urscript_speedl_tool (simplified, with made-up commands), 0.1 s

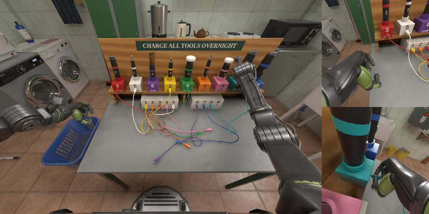R 481 406 527, 5 94 35, 100 -3 -8, 0, tips 16 37 106, 18 57 108, 7 45 62, -10 43 56, -22 42 51. L -333 411 330, 44 88 16, 28 3 -96, 17, tips 17 -24 106, 17 -69 108, 7 -43 74, -10 -40 66, -21 -40 59. Base. Head 0 46. Camera 557, 0 72 70, 100 0 0

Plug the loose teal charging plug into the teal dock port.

right: speedl(in_tool([0.017, 0.005, 0.016, 0.06, 0.16, 0.00]), a=5)
right: rq_move(255)
right: set_thumb([0.000, 0.000, 0.000])
right: set_index([0.000, 0.000, 0.000])
right: set_middle([0.000, 0.000, 0.000])
right: set_ring([0.000, 0.000, 0.000])
right: set_little([0.000, 0.000, 0.000])
left: speedl(in_tool([0.000, 0.005, -0.003, 0.00, 0.00, 0.00]), a=5)
left: rq_move(209)
left: set_thumb([0.000, 0.000, 0.000])
left: set_index([0.000, 0.000, 0.000])
left: set_middle([0.000, 0.000, 0.000])
left: set_ring([0.000, 0.000, 0.000])
left: set_little([0.000, 0.000, 0.000])
set_base([0.000, 0.000, 0.00])
set_head([0.00, 0.00])
